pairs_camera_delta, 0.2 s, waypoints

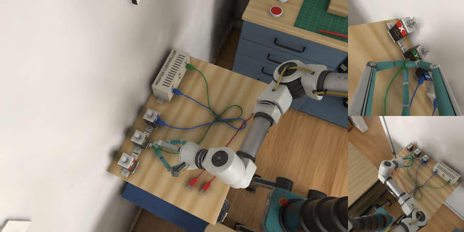R -58 109 926, -68 -8 73, 8 -100 -3, 8, tips 0 -13 198, 3 2 196, -13 7 199. Camera 931, -7 -38 -92

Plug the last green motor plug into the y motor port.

position x=-3 y=-1 z=+1 rotation rx=+1.9 ry=-0.8 rz=+0.4 grip=-8 thumb thumb_x=-1 thumb_y=+17 thumb_z=-6 index index_x=-5 index_y=-2 index_z=-2 middle middle_x=+19 middle_y=-22 middle_z=-12
